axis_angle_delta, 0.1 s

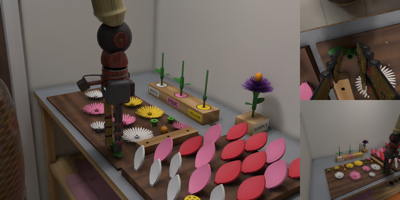R 396 -184 45, 0 0 -100, 51 86 0, 28. Camera -208 -734 489, 75 55 -37, 60 -80 3

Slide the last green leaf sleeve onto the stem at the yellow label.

position: 0.0 0.0 0.0; rotation: -0.44 -0.90 -0.05 0.1; gripper: 0.9
